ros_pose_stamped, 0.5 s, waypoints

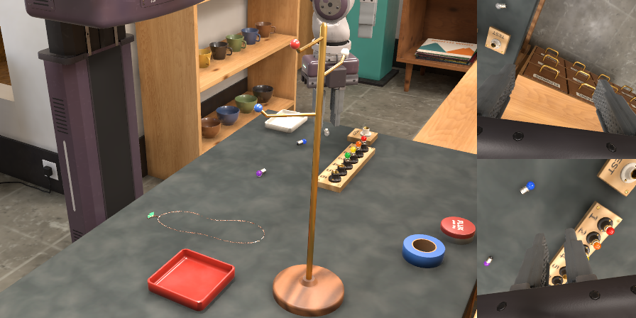R 547 -87 78, 1 0 -100, 75 66 0, 22. L 528 150 202, 0 -1 -100, -28 96 -1, 94. Camera 945 -1073 526, -46 76 -45, 86 51 -1
right_pose: {position: {x: 0.5467, y: -0.0868, z: 0.0778}, orientation: {x: 0.410, y: 0.912, z: 0.000, w: 0.003}}
right_gripper: {position: 0.0224}
left_pose: {position: {x: 0.5282, y: 0.1502, z: 0.2017}, orientation: {x: 0.140, y: -0.990, z: 0.005, w: 0.001}}
left_gripper: {position: 0.0940}

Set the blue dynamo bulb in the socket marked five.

right_pose: {position: {x: 0.5162, y: -0.0645, z: 0.0664}, orientation: {x: -0.107, y: 0.994, z: -0.002, w: 0.000}}
left_pose: {position: {x: 0.5281, y: 0.1501, z: 0.2020}, orientation: {x: 0.140, y: -0.990, z: 0.005, w: 0.000}}
